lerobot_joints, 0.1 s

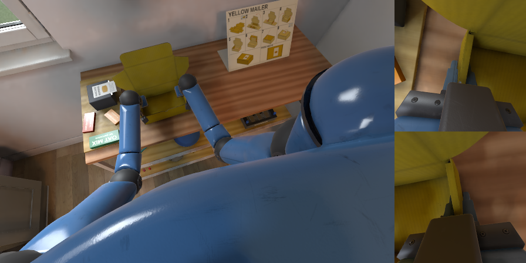R joints -4 14 90 -4 -77 9, 626 -197 30, 46 -4 -89, -9 -100 0, 13. L joints -20 23 78 -7 -73 15, 650 42 30, 47 -4 -88, -9 -100 0, 13. Torso joints 644. Base. Camera 85 -26 767, 37 -18 -91, -43 -90 0
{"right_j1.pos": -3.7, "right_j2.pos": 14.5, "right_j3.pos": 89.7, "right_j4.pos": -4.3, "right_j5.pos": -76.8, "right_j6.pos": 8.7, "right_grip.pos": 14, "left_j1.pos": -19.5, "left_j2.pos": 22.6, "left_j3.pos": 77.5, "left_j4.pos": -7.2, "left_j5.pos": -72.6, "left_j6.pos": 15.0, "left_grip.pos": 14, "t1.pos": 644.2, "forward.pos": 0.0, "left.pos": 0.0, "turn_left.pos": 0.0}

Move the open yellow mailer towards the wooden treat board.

{"right_j1.pos": -3.8, "right_j2.pos": 14.4, "right_j3.pos": 88.7, "right_j4.pos": -4.3, "right_j5.pos": -75.6, "right_j6.pos": 9.5, "right_grip.pos": 4, "left_j1.pos": -19.8, "left_j2.pos": 22.6, "left_j3.pos": 76.1, "left_j4.pos": -7.3, "left_j5.pos": -71.2, "left_j6.pos": 15.0, "left_grip.pos": 4, "t1.pos": 644.2, "forward.pos": 0.0, "left.pos": -0.1, "turn_left.pos": 0.0}
